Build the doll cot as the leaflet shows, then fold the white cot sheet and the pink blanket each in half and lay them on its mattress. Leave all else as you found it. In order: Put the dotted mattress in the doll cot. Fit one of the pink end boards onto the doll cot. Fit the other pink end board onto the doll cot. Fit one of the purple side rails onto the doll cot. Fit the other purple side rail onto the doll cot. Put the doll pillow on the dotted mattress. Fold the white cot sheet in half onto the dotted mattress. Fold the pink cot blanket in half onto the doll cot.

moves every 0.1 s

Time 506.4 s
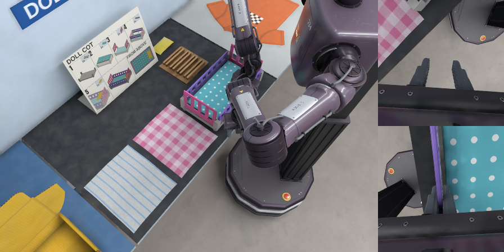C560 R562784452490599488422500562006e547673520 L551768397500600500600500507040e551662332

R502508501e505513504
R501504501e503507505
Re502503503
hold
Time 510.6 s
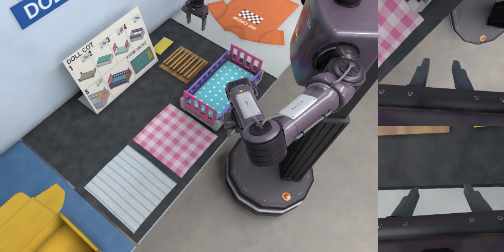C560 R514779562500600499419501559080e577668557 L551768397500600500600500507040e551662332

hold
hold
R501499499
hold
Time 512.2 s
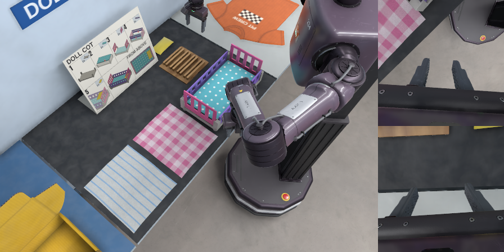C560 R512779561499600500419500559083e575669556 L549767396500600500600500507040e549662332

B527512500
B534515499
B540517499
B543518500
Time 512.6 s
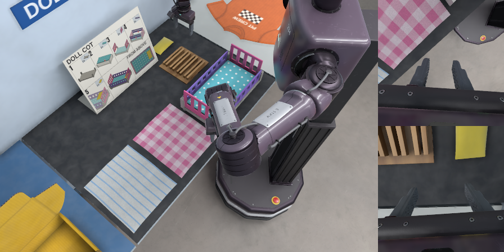C560 R495780555500600500419500559083e560669550 L531768390501600500600500507040e534662326

B544519500
B543518499
B540517499
B534515500
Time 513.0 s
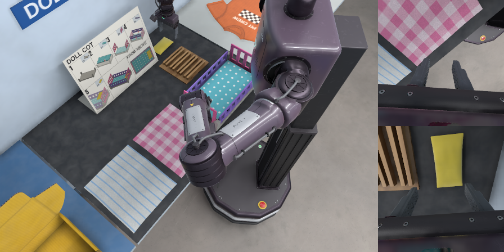C560 R476780549500600500419500559083e541669544 L512768384500600500600500507040e514662320

B527512500
B519508500
B511504500
hold
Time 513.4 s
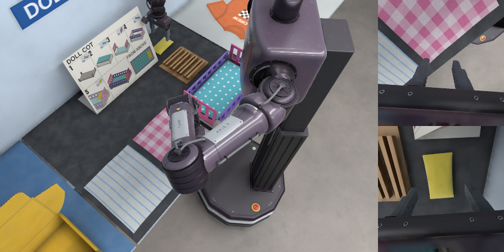C560 R469780546500600500419500559083e532668541 L505768381501600500600499507040e505662317

hold
hold
hold
hold
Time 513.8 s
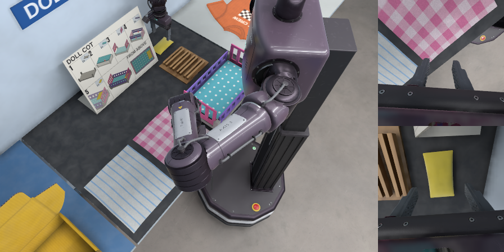C560 R469779547500600500419500559083e532669541 L506768382500600500600500507040e505662317

hold
hold
hold
hold
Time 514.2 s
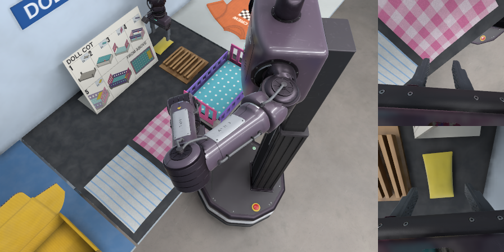C560 R469780547500600500419500559083e532669541 L505768382500600500600500507040e505662317

hold
R502506499
R502515499
R503524499
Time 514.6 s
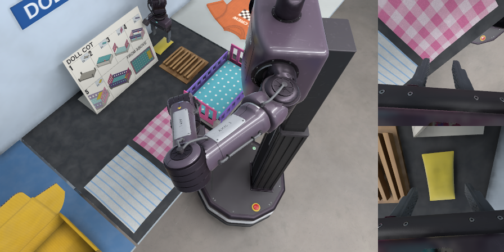C560 R469784547500600500419500559083e531670540 L505768382500600500600500507040e505662317

R503528499
R503526499
R501521498
R501515498
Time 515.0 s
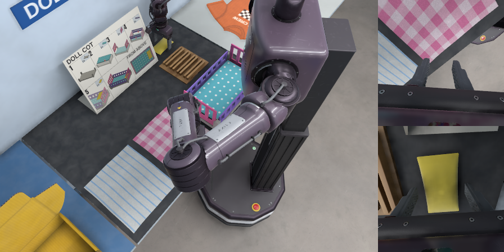C560 R470796546500600500419500559083e528677537 L505768382500600500600500507040e505662317

R501509499
R501504500
hold
hold
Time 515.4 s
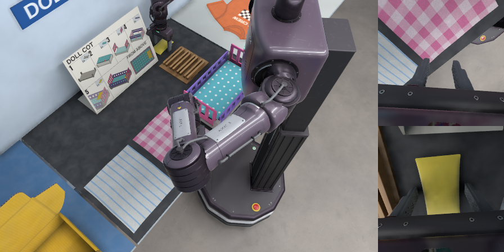C560 R470798547500600500419500559083e527679536 L505768382500600500600500507040e505662317

R501498499500499500469
hold
hold
hold
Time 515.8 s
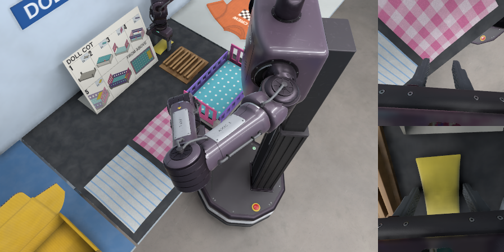C560 R470798547500600500419500558069e527679536 L505768382500600500600500507040e505662317

hold
hold
hold
hold
R501493499
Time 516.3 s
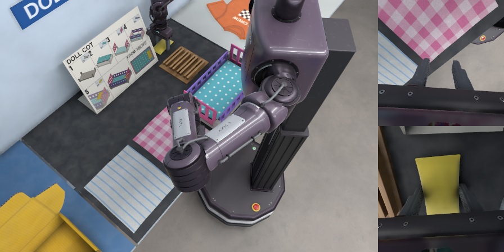C560 R470798547500600500419500558063e527679536 L505768382500600500600500507040e505662317

R501485499
R502474499
R502463500
R501454499e511475509
